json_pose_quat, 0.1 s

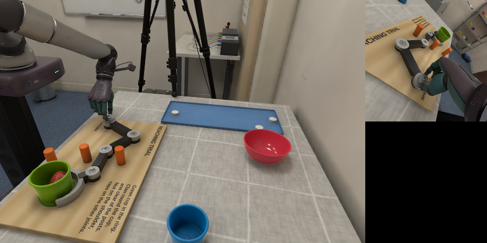R 437 -42 67, -1 0 -100, 9 -100 0, 13, tips 15 28 125, 15 66 125, 6 45 70, -10 41 63, -21 40 56. Base. Camera 844 -728 498, -14 84 -52, 98 17 1
{"arm": {"position": [0.437, -0.042, 0.067], "rotation": [0.000, -0.999, -0.044, 0.003], "gripper": 0.013, "thumb": [0.015, 0.028, 0.125], "index": [0.015, 0.066, 0.125], "middle": [0.006, 0.045, 0.070], "ring": [-0.010, 0.041, 0.063], "little": [-0.021, 0.040, 0.056]}, "base": [0.000, 0.000, 0.000]}

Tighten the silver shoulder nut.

{"arm": {"gripper": 0.019, "thumb": [0.015, 0.023, 0.125], "index": [0.015, 0.071, 0.125], "middle": [0.006, 0.045, 0.069]}}
